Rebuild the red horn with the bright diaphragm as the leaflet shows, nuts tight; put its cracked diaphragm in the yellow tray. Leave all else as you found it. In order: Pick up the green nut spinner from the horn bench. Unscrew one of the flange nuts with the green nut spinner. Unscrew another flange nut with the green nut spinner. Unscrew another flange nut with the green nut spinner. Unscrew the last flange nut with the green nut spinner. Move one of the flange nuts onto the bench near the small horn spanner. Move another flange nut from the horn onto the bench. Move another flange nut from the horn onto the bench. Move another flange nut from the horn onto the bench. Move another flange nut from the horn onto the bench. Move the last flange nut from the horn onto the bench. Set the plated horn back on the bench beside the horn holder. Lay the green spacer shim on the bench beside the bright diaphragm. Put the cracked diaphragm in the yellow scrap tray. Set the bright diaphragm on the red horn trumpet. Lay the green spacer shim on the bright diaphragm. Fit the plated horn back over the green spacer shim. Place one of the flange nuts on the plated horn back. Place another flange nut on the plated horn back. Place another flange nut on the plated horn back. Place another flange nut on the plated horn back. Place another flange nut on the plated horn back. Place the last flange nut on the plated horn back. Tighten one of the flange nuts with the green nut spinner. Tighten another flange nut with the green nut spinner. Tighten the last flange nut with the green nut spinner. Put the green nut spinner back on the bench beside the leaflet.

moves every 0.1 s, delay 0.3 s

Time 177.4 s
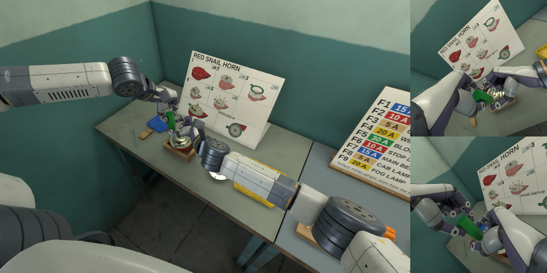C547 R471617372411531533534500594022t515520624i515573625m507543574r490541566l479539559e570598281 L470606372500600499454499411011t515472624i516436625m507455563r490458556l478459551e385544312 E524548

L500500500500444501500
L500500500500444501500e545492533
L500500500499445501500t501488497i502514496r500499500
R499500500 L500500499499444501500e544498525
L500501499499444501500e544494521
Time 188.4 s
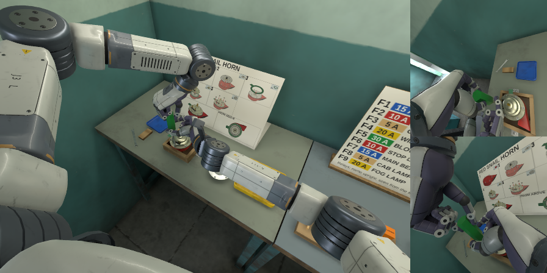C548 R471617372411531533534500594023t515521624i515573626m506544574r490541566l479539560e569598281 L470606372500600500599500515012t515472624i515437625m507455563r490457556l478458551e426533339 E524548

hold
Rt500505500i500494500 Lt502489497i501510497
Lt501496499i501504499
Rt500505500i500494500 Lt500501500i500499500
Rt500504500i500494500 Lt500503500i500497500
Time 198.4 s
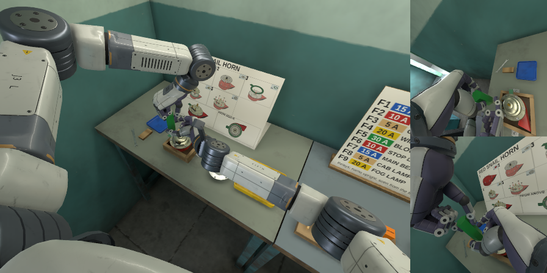C548 R471617372411531533534500594022t515521624i515573626m507543574r490541566l478539559e569598281 L470606372500600500599500515011t515472624i515436625m507455563r490457556l478458551e427534339 E524548

Rt500504500i500494500 Lt501490497i501510497
Rt500505500 Lt500496499i500504499
Ri500493499 Lt500501500i500499500
Rt500504500i500493499 Lt500503500i500497500
Rt500504500i500495500 Lt500505500i500495500
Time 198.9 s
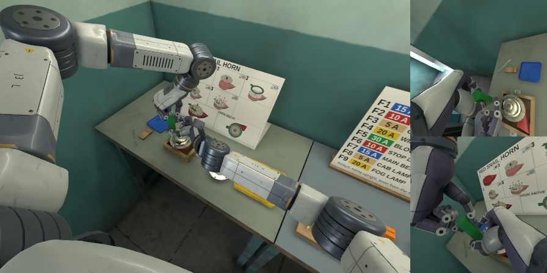C548 R471617372411531533534500594019t515523624i515570626m507543574r490541566l478539559e569598281 L470606372500600500599500517012t515473624i515436625m507455563r490457556l478458551e428533339 E524548

Rt500499500i500499500 Lt500508500i500491500m500501505r500502503l500501501
Rt500504499i500497499 Lt500505500i500493500m500500506r500502506l501502505
Rt500509498i501492497m500500497r500500497l501500498 Lm500500506r500502506l500502504
Rt501513497i502489497 Lt501500500m499500506r500500503l501502504
Rm500500497r500500497l501501497 Lm499501505r500500502l501502503
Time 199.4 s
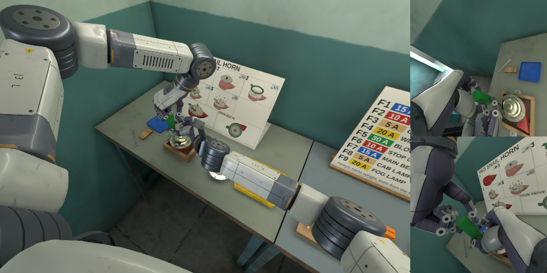C548 R472617372411531533534500594013t515525624i515564626m507543574r490541566l478539559e569598281 L470606372500600500599500517022t514479624i515428625m507456566r490459558l478459552e428533339 E524548

Rt501513497i502489497m500500497r500500497 L500500500500501500500r500500502
Ri501488497m500500497l501500498 L500500500500509500500m500500502r500500502l500500502
Rm500500497r500500497l500500498 L500499500500519500500r500500502
Rm500500497l500500498 L500499500500534500500r500500502e487492494
R500500499i502488496m500500497r500501497l500500498 L500500500500547500500l500499501
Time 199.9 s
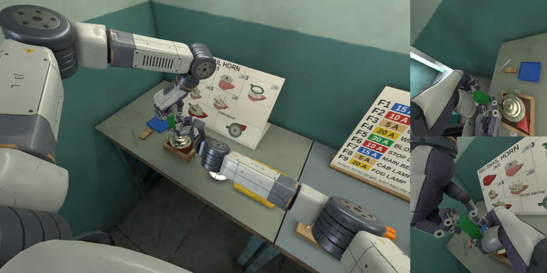C548 R472617372411531533534500594011t515527624i516563625m507543570r490541562l479540556e569598281 L470606372500600500599500515024t515480624i515426625m506457573r490460563l479462557e428533339 E524548

L500500500500553500500r500500501e470491487
R500500499m500500497r500501498l500501498 L500500500500555500500
L501500500500555500500e457508481
L501501499500555500500
Rm499501499r500501499l500501499 L501500500500554499500e448521471
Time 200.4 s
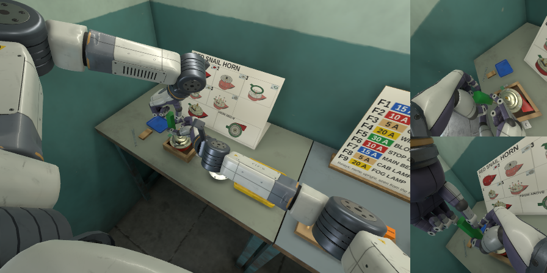C548 R472617371411531533534500594011t515527624i515563625m507544566r490541558l479540553e570598281 L470606372500600500584500446024t515480624i515426625m506457574r490460566l478461559e419530335 E524548

L500500500500554499500
L499500500500554499500
L500500500500553500500
L500500501500549499500
L500500501500543499500
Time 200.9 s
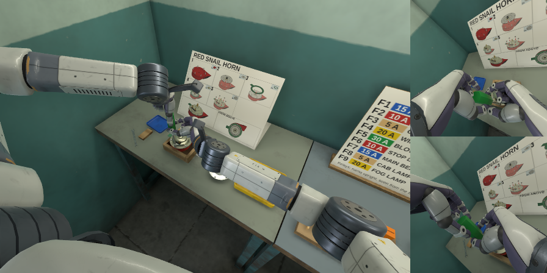C548 R472617371411531533534500594011t515527624i515563625m506544563r490542557l478542551e570598281 L471606372500600500503500400024t515480624i515426625m506457574r490460566l478461559e396537323 E524548

L500500501500539499500
L500500501500538499500
L499500501500538499500
L499500501500539500500
L500500500500540500500
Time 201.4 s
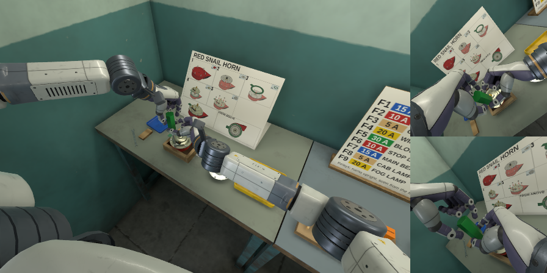C548 R472617371411531533534500594011t515527624i515563625m506544563r490542557l478542551e570598281 L471606372499600500430499429024t515480624i515426625m506457574r490460566l478461559e385543312 E524548

L501500500500541500500
L501500499500545500500e521499522
L501500499500550500500
L501500500499554499500e536498531
L500500500499556500500
